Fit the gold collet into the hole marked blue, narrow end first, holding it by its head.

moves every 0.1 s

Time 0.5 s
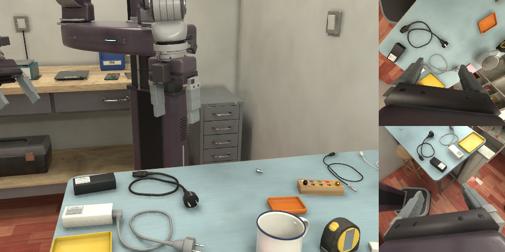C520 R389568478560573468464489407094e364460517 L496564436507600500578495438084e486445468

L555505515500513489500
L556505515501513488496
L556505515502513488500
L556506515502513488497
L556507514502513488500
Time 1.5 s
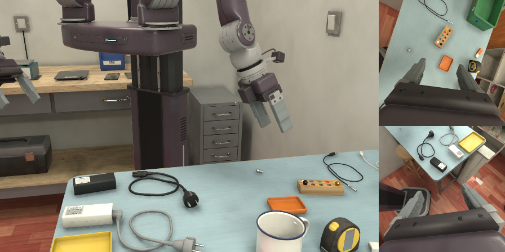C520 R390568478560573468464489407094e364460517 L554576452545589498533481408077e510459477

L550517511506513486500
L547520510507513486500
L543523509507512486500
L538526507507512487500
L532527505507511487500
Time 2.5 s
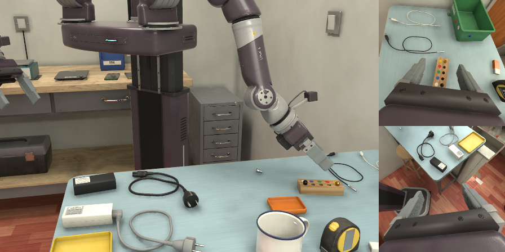C520 R389568478560573468464489407094e364460517 L585599457572569498496500400077e523495479

hold
hold
hold
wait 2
L500498502
hold
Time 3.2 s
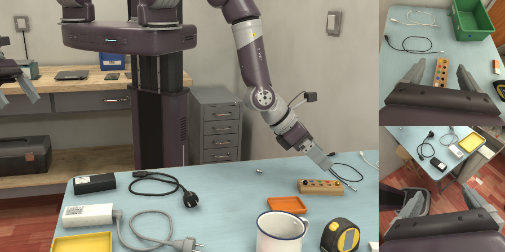C520 R390568478560573468464489407094e364460517 L585599458572569497496500400077e523495480

hold
L502500500500500499475
L510505496
L520511492500500500469
L524521491
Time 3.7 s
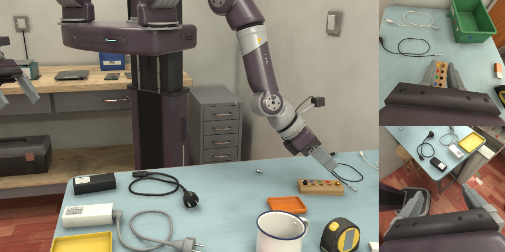C520 R389568478560573468464489407094e364460517 L590602455573569498496500400028e525500479

L522526492
L514522495500501500500
L506513498
L501506501
L500501501
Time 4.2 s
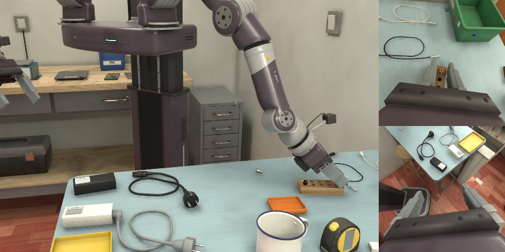C520 R389568478560573468464489407094e364460517 L596611453572569497496501400028e528512479

hold
hold
hold
L500499500500500500472
hold
hold
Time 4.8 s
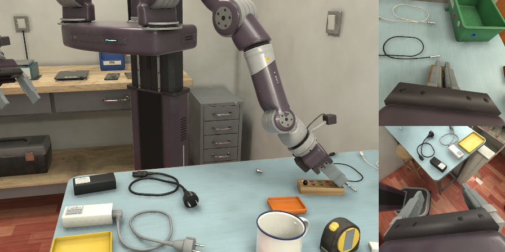C520 R390568478560573468464489407094e364460517 L596612453572569497496501400010e528512479

hold
L500498501
L500495501
L500492502
L499490502
L497489502
L488491502
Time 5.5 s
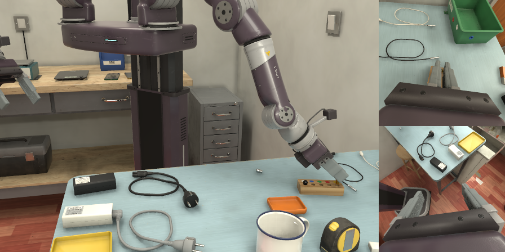C520 R390568478560573468464489407094e364460517 L596608453572569497495501400010e528508479

L478494503
L470497503
L468501503
L477504503
L488506502
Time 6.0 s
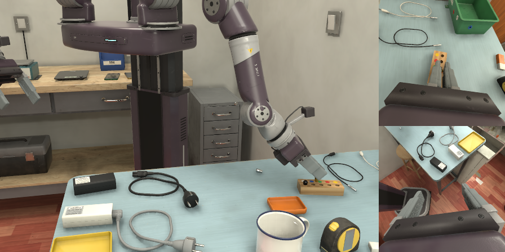C520 R389568478560573468464489407094e364460517 L582607454573569497496501400010e521504477

L495504501
hold
hold
hold
L500499502
L500500503
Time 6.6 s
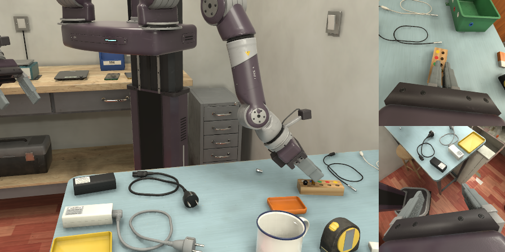C520 R389568478560573468464489407094e364460517 L581609454573569497496501400010e521505476

L500501502
L500502502
L500503501
L499504501
L499504501
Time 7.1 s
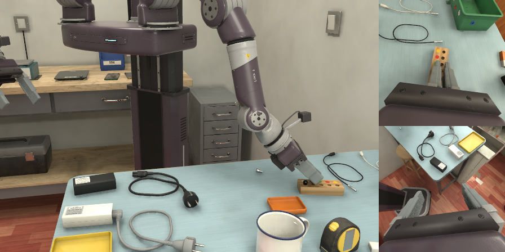C520 R389568478560573468464489407094e364460517 L581611454572569497496501400010e521507476

L500503501
L500501501
L500501501
hold
hold
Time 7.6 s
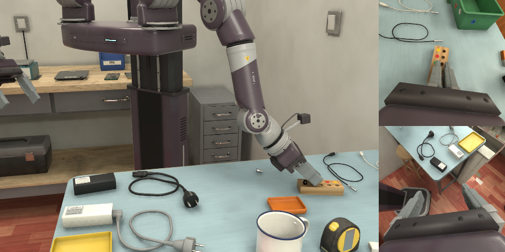C520 R389568478560573468464489407094e364460517 L581611454573569497496501400010e521508476

L500500501
L500500501500500501511
hold
hold
hold
L499497502
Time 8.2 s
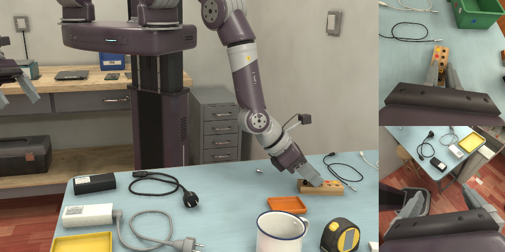C520 R390568478560573468464489407094e364460517 L581612454572569498496501400021e521508476

L499492502
L498485501499500500519
L494475501
L488467502500500500540
L482462502501500500540
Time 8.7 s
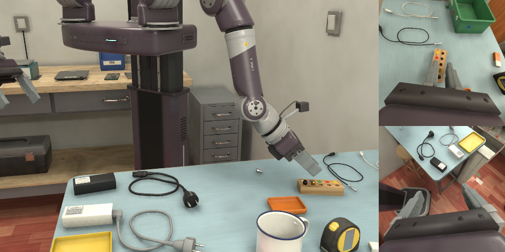C520 R390568478560573468464489407094e364460517 L578602454572569497495500400021e519498477

L480463503500500500540
L483471503500499499540
L488480502500499500540
L493490501501500500533
hold
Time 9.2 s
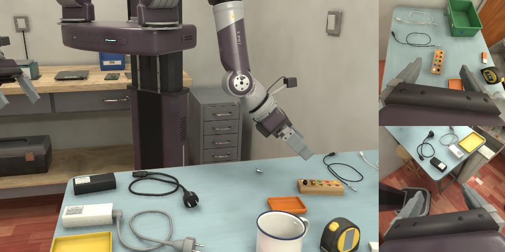C520 R389568478560573468464489407094e364460517 L570589454572569497495500400094e514484476

hold
hold
hold
hold
hold
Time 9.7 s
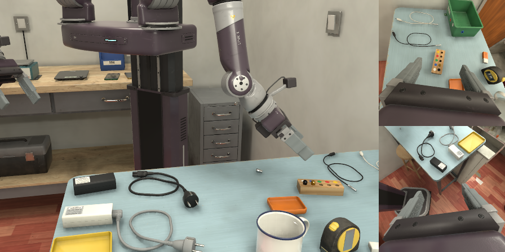C520 R389568478560573468464489407094e364460517 L570589455572569497495501400094e514484476

hold
hold
hold
hold
hold
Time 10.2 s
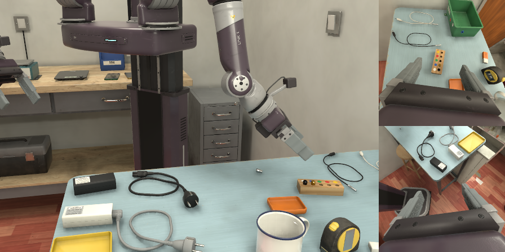C520 R390568478560573468464489407094e364460517 L570589455572569497495501400094e514485476

done
